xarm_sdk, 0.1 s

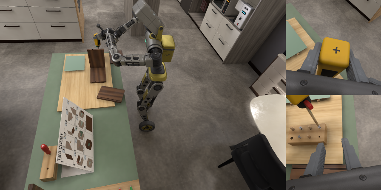R 463 -266 991, 71 23 -67, 31 -95 0, 31. L 551 -202 1109, 63 -52 -57, -64 -77 0, 42. Base. Camera 286 1226 2019, -11 -63 -77, -99 5 11
right.set_servo_cartesian([463.5, -266.1, 991.2, 180.0, -48.2, 17.9])
right.set_gripper_position(238)
left.set_servo_cartesian([550.8, -201.8, 1108.6, -179.7, -55.1, -39.7])
left.set_gripper_position(323)
base.move(0.0, 0.0, 0.0)

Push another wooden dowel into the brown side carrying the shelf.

right.set_servo_cartesian([463.5, -266.2, 991.4, 180.0, -48.2, 17.8])
left.set_servo_cartesian([550.8, -201.8, 1126.5, -179.7, -55.2, -39.8])
left.set_gripper_position(246)
